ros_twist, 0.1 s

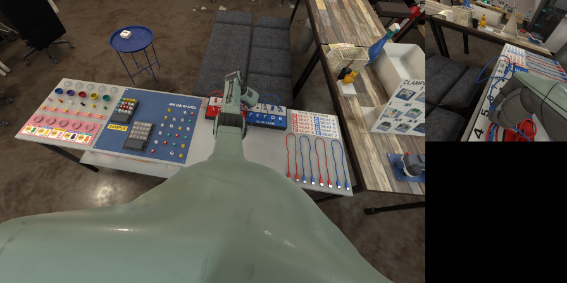R 819 -27 68, 30 16 -94, -3 -98 -17, 2, tips 19 40 149, 22 68 151, 8 54 76, -13 52 68. Base. Camera 93 14 876, 45 11 -88, 23 -97 0

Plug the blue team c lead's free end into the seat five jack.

twist: {linear: {x: -0.022, y: 0.012, z: -0.004}, angular: {x: -0.48, y: -0.46, z: -0.08}}
gripper: {position: 0.000}
thumb: {thumb_x: 0.000, thumb_y: 0.019, thumb_z: 0.003}
index: {index_x: 0.005, index_y: -0.013, index_z: 0.000}
middle: {middle_x: 0.000, middle_y: 0.000, middle_z: 0.000}
ring: {ring_x: 0.000, ring_y: 0.000, ring_z: 0.000}
cmd_vel: {linear: {x: 0.000, y: 0.000}, angular: {z: 0.00}}
